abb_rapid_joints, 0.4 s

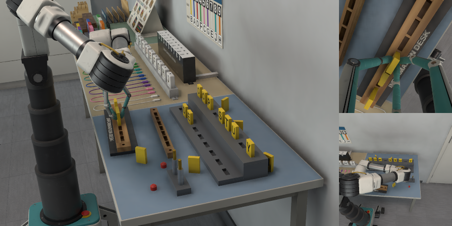R joints 50 52 -80 137 -129 92 86, 262 -135 63, 9 -1 -100, -99 7 -9, 8, tips 0 -13 199, 7 6 197, -5 6 197. Torso joints 443. Base. Camera 103 -1774 813, 19 89 -42, 97 -24 -6
MoveAbsJ [49.7,51.8,-80.4,136.9,-129.0,92.4,86.0], vmax, fine, tool0;
g_MoveTo 8.1;
Set_thumb [0.0,-13.2,199.4];
Set_index [7.2,6.5,197.3];
Set_middle [-5.5,6.4,197.3];
Set_torso [443.1];
Set_base [0.0,0.0,0.0];

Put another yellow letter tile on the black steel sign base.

MoveAbsJ [48.8,51.8,-81.0,135.9,-130.4,91.3,85.5], vmax, fine, tool0;
g_MoveTo 0.0;
Set_thumb [0.0,0.6,194.6];
Set_index [5.2,-2.5,195.3];
Set_middle [-2.9,-5.4,194.7];
